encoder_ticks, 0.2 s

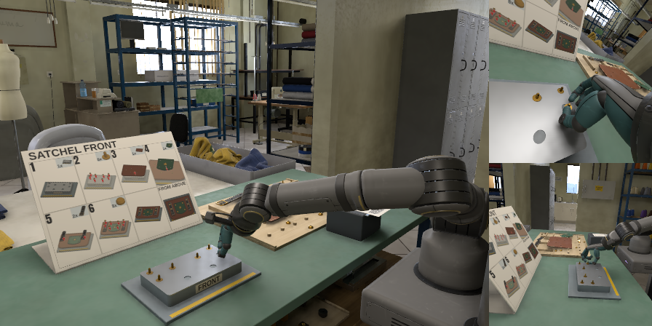R joints -104 63 -75 95 26 41 85, 454 338 34, 28 22 -94, 76 -65 7, 5, tips 15 27 90, 15 52 92, 6 36 63. Torso joints 496. Base. Camera -163 855 450, 70 -68 -24, -70 -72 -1
864,2766,1198,3123,2339,2517,3019,5,15,27,90,15,52,92,6,36,63,496,0,0,2048

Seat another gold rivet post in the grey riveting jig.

864,2766,1198,3123,2339,2517,3019,0,15,31,90,15,47,92,6,36,63,496,0,0,2048
